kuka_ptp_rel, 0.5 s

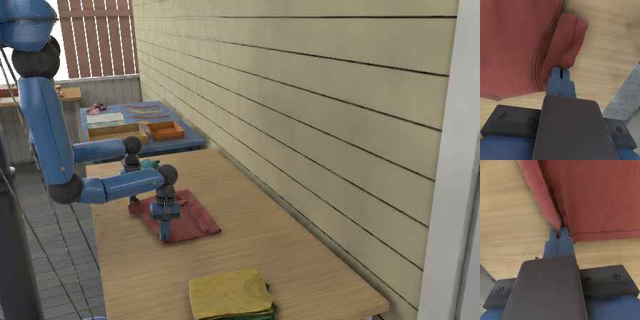R joints -13 -3 93 2 -97 -78, 378 -141 26, -12 0 -99, 99 1 -12, 4. L joints -8 -15 108 1 -99 -81, 319 175 50, -10 -1 -100, -99 -1 10, 2. Torso joints 786. Base. Camera 158 -1468 753, 34 88 -33, 93 -37 -3

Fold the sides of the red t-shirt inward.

R: PTP_REL {A1 1.50, A2 6.27, A3 -5.80, A4 1.23, A5 -6.94, A6 -1.24}
R: GRIP(2.2)
L: PTP_REL {A1 1.11, A2 7.88, A3 -1.53, A4 -0.05, A5 -9.05, A6 -0.90}
L: GRIP(0.1)
